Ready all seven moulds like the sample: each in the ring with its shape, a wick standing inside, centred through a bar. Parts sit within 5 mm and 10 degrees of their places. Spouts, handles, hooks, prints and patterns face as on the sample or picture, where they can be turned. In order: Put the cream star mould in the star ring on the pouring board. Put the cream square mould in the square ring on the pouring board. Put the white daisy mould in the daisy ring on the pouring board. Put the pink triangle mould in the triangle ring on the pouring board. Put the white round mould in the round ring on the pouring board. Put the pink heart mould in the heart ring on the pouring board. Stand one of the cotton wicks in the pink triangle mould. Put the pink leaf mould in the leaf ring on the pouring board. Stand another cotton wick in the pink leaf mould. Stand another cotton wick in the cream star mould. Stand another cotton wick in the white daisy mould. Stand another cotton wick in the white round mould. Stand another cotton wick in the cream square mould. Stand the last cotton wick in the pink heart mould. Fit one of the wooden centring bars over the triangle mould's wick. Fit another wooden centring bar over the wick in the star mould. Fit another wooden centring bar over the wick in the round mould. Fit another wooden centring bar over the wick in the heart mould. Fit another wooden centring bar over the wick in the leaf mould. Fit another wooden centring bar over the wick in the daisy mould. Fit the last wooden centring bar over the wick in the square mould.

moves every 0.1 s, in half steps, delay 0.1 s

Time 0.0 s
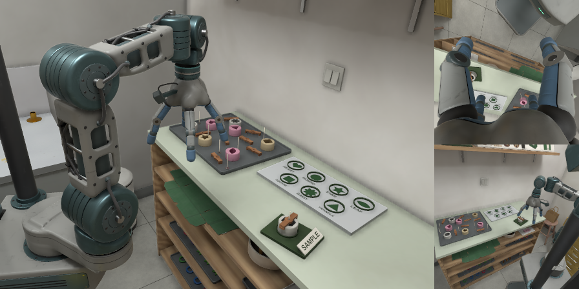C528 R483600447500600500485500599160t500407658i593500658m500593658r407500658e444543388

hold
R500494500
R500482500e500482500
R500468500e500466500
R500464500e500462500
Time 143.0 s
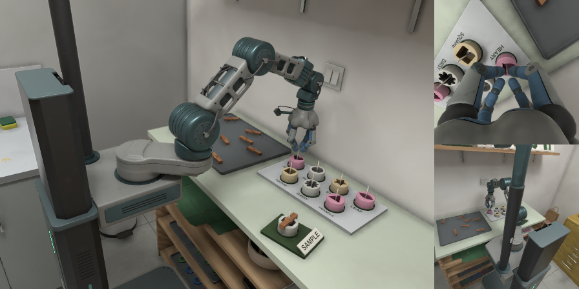C528 R581650540501600503578498562018t500482657i518500658m500518658r482500658e526558499

R500486500
hold
hold
hold
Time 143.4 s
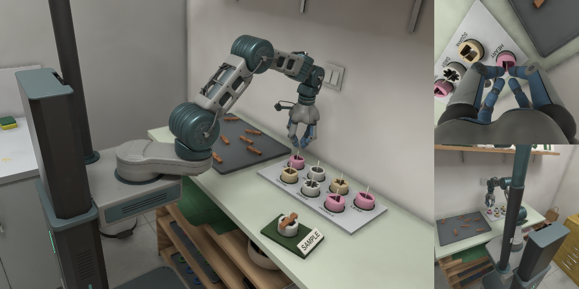C528 R581648540500600503578498562018t500482657i519500658m500518658r481500658e526558499

Rt500497502i505500502m500503501r495500502
Rt500478507i530500507m500521506r477500506
Rt500454507i569500501m500548507r437500504
Rt500440500i586500486m500562500r416500490
Rt500452495i576500474m500555494r422500476
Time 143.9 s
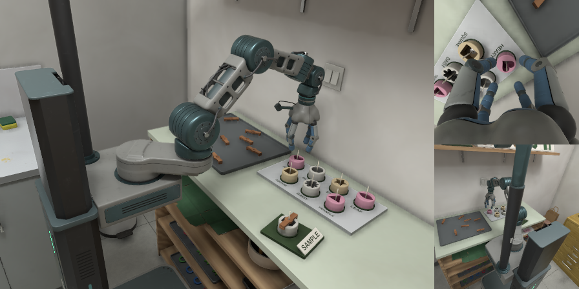C528 R581648540500600503578498562104t500437665i578500662m500560665r427500664e526558499

Rt500470492r457500480
Rt500486495i518500487r482500488
Rt500494498i507500494r490500492
Rr493500495
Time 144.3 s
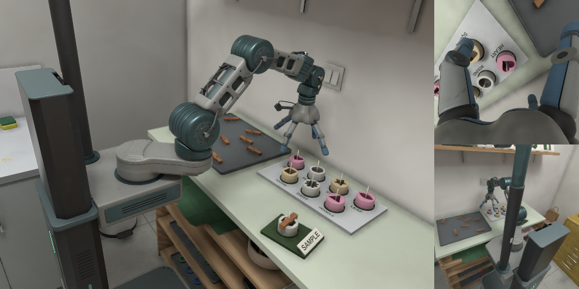C528 R581648540500600503578498562160t500407657i622500640m500592658r383500643e526558499

R493494506t500512500m500489499r493500495
R479486515i501500499
R459482531t500511499m500490499
R435484547498502501500t500511499m500490499
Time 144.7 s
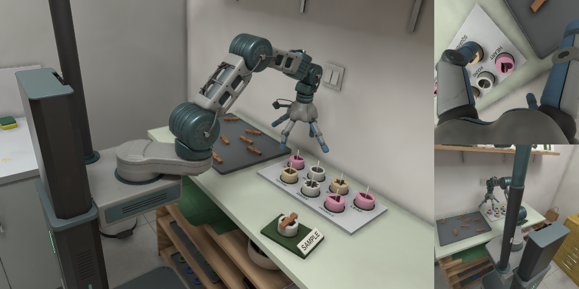C528 R575645544501600503579498562142t500420657i624500638m500581657r376500638e523556499

R418490560498504501500t500512500m500488500
R411496564500504500500t500513500m500488500e458484521
R409500565500504500500t500513500m500488500e461488522
R406500564498506501500t500512500m500488500
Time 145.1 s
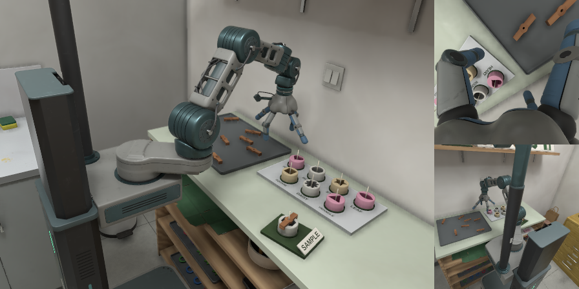C528 R559644555501600502580498559115t500435657i624500638m500568657r376500638e514552504

R406500568t500512500m500488500
R408502568501504502500t500510500m500488500
R409500565501504502500t500505500m500490500
R409498565499506502500t500503500m500495500
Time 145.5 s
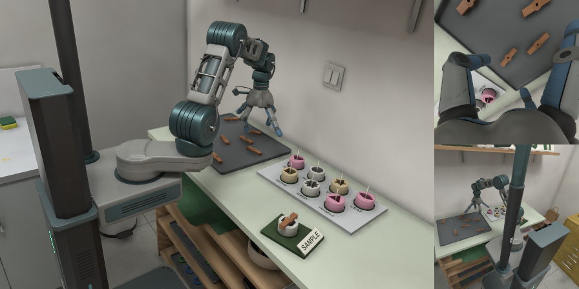C528 R537644571501600501583499556087t500448657i624500638m500553658r376500638e506550511

R407500566m500499500
R408500568500504500500t500505499i498500502m500494499r501500501
R409500565500504500500t500501500i501500500m500499500r501500500
R407500566500504500500t500504499i499500501m500493499r501500501
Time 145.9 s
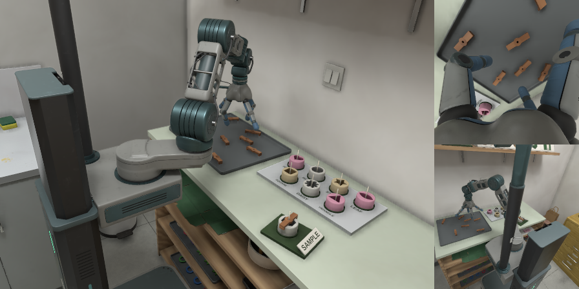C528 R519644583501600500585499553081t500451657i623500639m500550657r377500639e498549521

R407500566501504502500t500498500i501500499m500501500r499500499
R407500566501506502500m500501500e466516546
R409504565t500498501
R411512564500504500500
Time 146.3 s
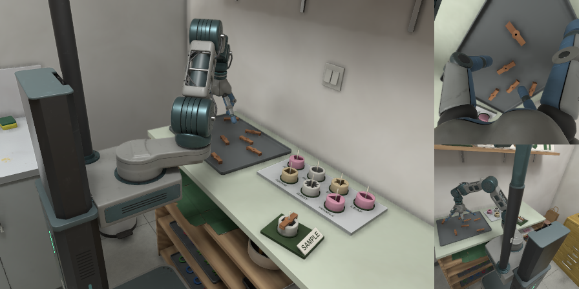C528 R497645599500600500587500550082t500449657i624500638m500550657r376500638e490552531

R425530556
R450558536
R477568515
R495556504
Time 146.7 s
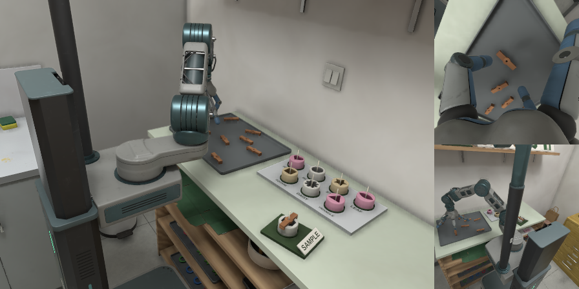C528 R488656606500600500587500549082t500449658i624500638m500550657r376500638e485557541

R500536500
hold
R501504498
R500500500
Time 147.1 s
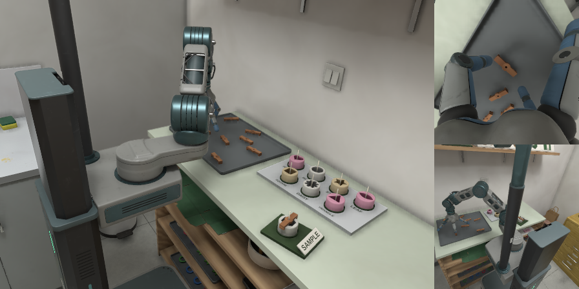C528 R488660605500600500587500549082t500449658i624500638m500550657r376500638e485559543

R500500500
hold
hold
R500516500
R500534500498502501500
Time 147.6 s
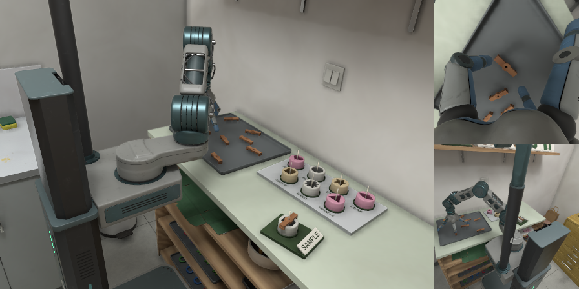C528 R488661605500600500587500549082t500449658i624500638m500550657r376500638e485559543

R500546500
R500548500t500505500m500496500
R498540499
R498526499t500505500m500495500
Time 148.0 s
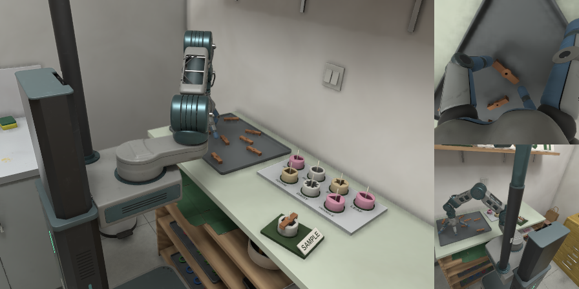C528 R488670605500600499587500548076t500453658i624500638m500548657r376500638e485564547

R500512500t500505500m500496500
Rt500505500m500496500
Rt500502500i499500501m500498500r501500501
Rt500502499i495500504m500495499r503500503
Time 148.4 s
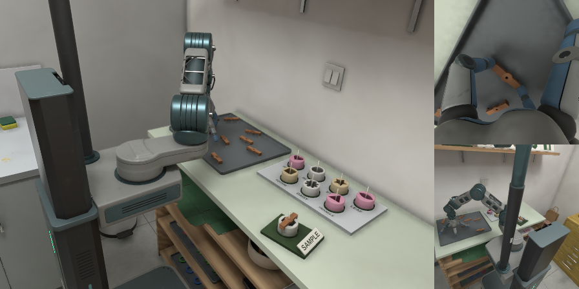C528 R488672605500600499587500549071t500456658i624500638m500547657r376500638e485564547

Rt500503499i494500506m500493499r505500504
Ri493500506r505500504
R500498500i493500505m500494499r505500504
R500482500i497500503r507500505
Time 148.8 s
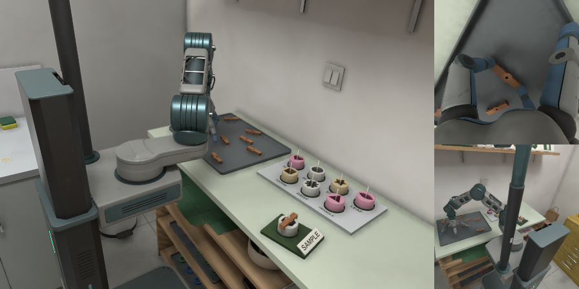C528 R488672605500600499587500549071t500456657i617500645m500546657r381500643e485564547

R500462500i497500502r506500505
R499434498500502500500i497500502r505500504
R503414495500504500500i498500501
R509400489500508500500i498500501
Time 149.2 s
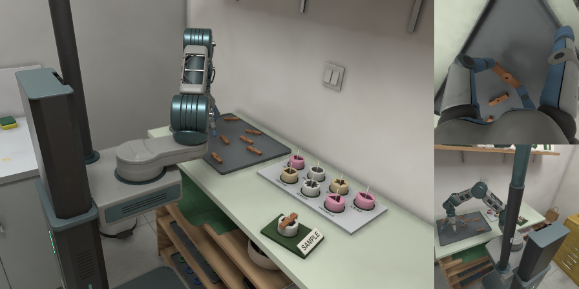C528 R488656605500600500588500547071t500456657i613500647m500546657r388500648e485558543

R520402477500514500500e510464449
R541428454500522500500
R561462432498526501500
R571486418498528501500
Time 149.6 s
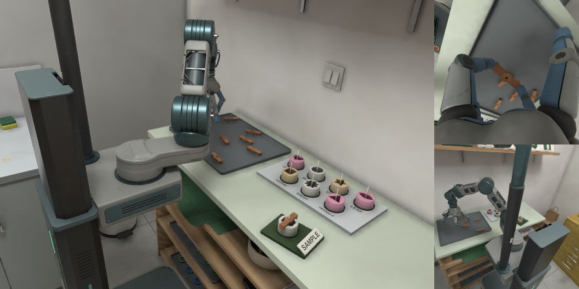C528 R498644594500600500595500532071t500456657i612500648m500546657r388500648e488551530

R573496415498528501500
R572500414500528500500
R573500415500528500500
R573500415498528501500
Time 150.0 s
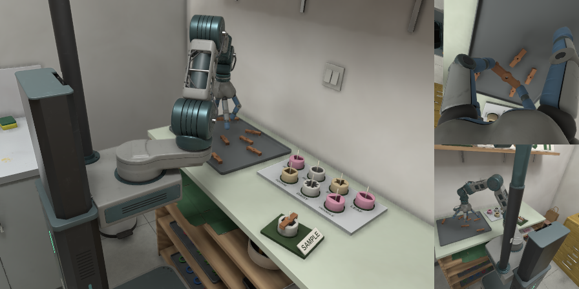C528 R513643576500600500599500512071t500456657i612500648m500546657r388500648e495546516

R575500415498528501500
R575500415500526500500
R573500415499526498500
R573500415498528499500
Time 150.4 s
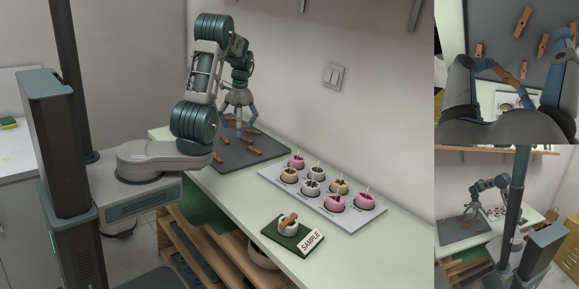C528 R529643558500600500600500492071t500456657i612500648m500546657r388500648e499544503

R573500415498528501500
R574500413500528500500e524500447
R574500413500528500500e522502447
R572498414500528500500e522502456
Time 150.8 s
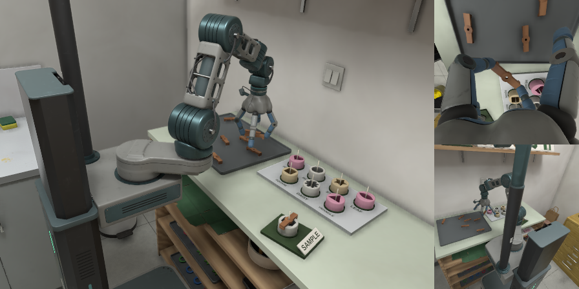C528 R543643542500600500596500474071t500456657i612500648m500546657r388500648e504543493

R573500417498528499500e519502461
R573500415499528498500
R572500414500528500500
R573498415500526500500
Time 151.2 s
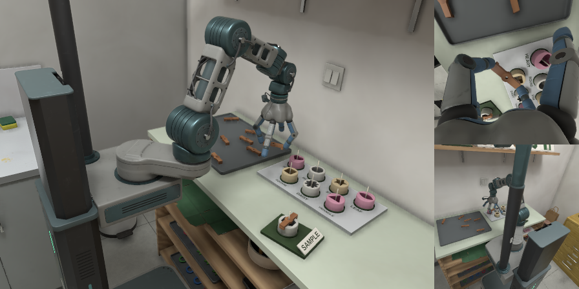C528 R560643522499600500588501452071t500456657i612500648m500546657r388500648e509544484

R573500417499526498500
R573500415499528498500
R575500415500528500500
R575500415500528500500
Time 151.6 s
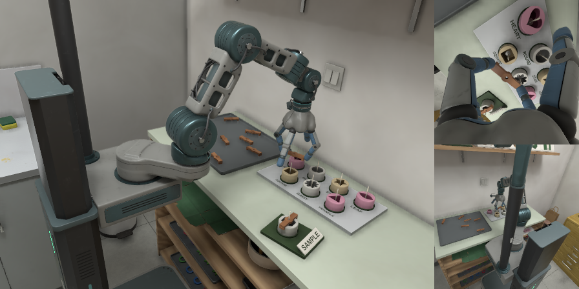C528 R574643506500600500578500438071t500456657i612500648m500546657r388500648e516547478

R573500415498528499500
R573500415498526499500
R571500416499524498500
R568504421499518498500e542534466
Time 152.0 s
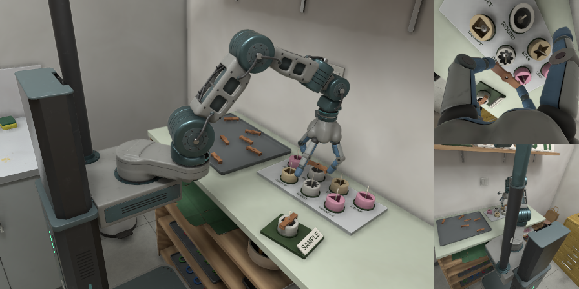C528 R591643486500600500563500423071t500456657i612500648m500546657r388500648e525552472

R560508430499512498500
R543516449
R526518469
R512512486
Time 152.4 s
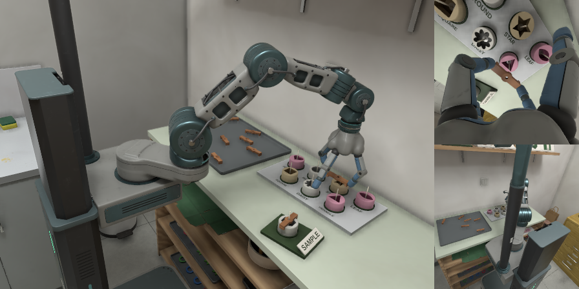C528 R600646477500600500561500420071t500456657i612500648m500546657r388500648e532558468

R505504494
hold
hold
hold
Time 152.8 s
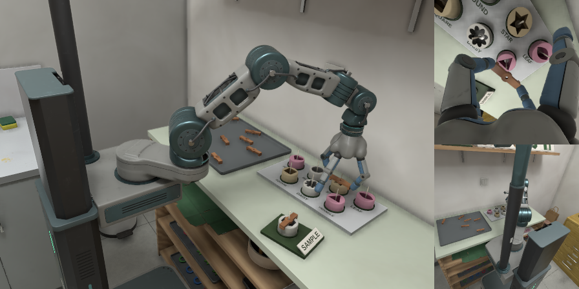C528 R600647476500600500561499420071t500456657i612500648m500546657r388500648e532558467

hold
R499518502500502500500
R499534504
R499542504
R501540504
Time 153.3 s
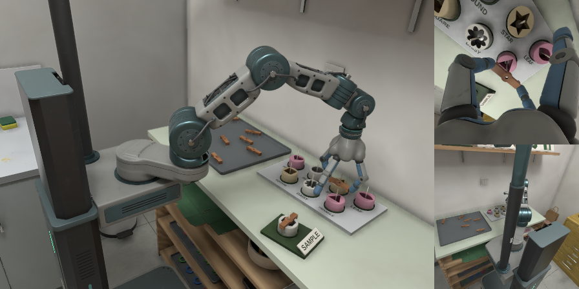C528 R600653477500600499560499420071t500456657i612500648m500546657r388500648e534560468

R500538500
R500538500
R500536500
R500530500m500496499
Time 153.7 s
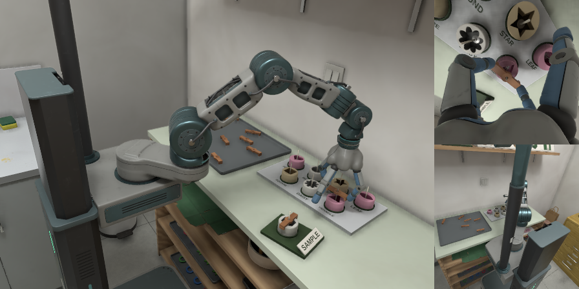C528 R600660477500600499560500420071t500456657i612500648m500546657r388500648e536563468

R500516500t500501500m500499500
Rt500499500m500501500
Rt500496500m500503500
Rm500503500
